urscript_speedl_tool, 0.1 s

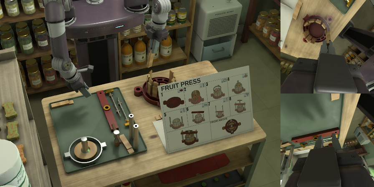R -242 1190 1245, 35 91 21, -35 -8 93, 31. L 65 1047 1378, -13 99 -4, -69 -6 72, 7. Base. Camera 2173, 0 69 72, 100 -1 0

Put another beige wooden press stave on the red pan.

speedl(in_tool([0.214, 0.058, 0.012, -0.19, 0.62, 0.06]), a=5) # right
rq_move(171) # right
speedl(in_tool([-0.067, 0.005, 0.068, 0.10, -0.31, 0.53]), a=5) # left
rq_move(255) # left
set_base([0.000, 0.000, 0.00])
